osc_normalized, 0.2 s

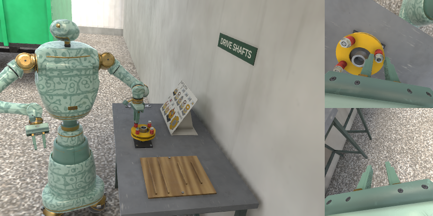R 456 -219 76, 71 4 -70, 5 -100 0, 33. L 409 337 136, 0 0 -100, -100 3 0, 26. Base. Camera 1786 -248 890, -80 44 -40, 44 89 10

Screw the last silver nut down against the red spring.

[0.000, 0.000, 0.000, 0.000, 0.000, 0.000, 0.40, 0.003, 0.000, -0.005, 0.000, 0.001, 0.621, 0.52, 0.000, 0.000, 0.000]
